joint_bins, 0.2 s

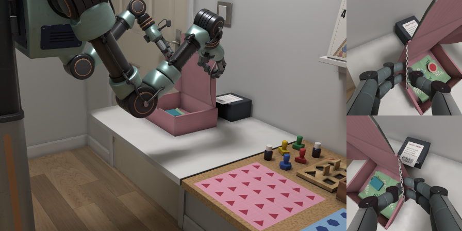R joints 23 -2 112 24 -104 71, 575 -135 222, 45 41 -79, 55 -83 -12, 0, tips 0 -7 145, 12 7 147, -12 9 146. L joints 23 -3 112 23 -104 71, 574 129 222, 45 -42 -79, -55 -83 12, 0, tips 0 8 145, 12 -7 146, -12 -6 146. Torso joints 742. Base. Camera -291 -1184 561, 52 78 -35, 84 -55 3

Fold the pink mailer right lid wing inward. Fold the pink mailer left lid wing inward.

104 127 147 133 154 152 0 128 128 128 128 128 128 128 128 128 104 127 146 134 155 151 0 128 128 128 128 128 128 128 128 128 128 128 128 128
